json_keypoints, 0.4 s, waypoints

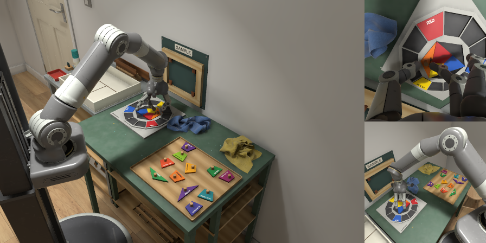R 564 344 64, -2 1 -100, -86 51 2, 21, tips 0 -23 175, 30 104 171, 0 21 177, -30 104 171. Camera 187 -997 1009, 29 75 -60, 94 -35 2
{"arm": {"points": [566.7, 343.2, 184.0, 581.7, 334.1, 63.6, 546.8, 354.7, 64.5], "thumb": [0.0, -23.3, 175.3], "index": [30.3, 104.4, 171.4], "middle": [0.0, 20.5, 177.0], "ring": [-30.3, 104.4, 171.4]}}

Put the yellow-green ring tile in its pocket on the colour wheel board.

{"arm": {"points": [573.9, 184.4, 202.7, 585.9, 169.4, 82.3, 557.8, 202.5, 83.2], "thumb": [0.0, -24.0, 175.3], "index": [30.3, 124.2, 157.1], "middle": [0.0, 22.5, 177.7], "ring": [-30.3, 124.2, 157.1]}}
